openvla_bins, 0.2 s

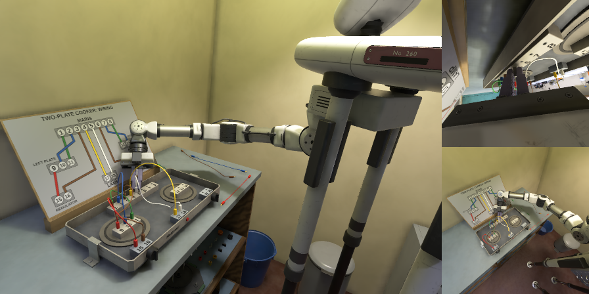R -299 140 894, 9 92 -39, 97 0 22, 7. Base. Camera 539, 9 -93 -35

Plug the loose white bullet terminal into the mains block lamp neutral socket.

128 128 128 128 128 128 53 128 128 128
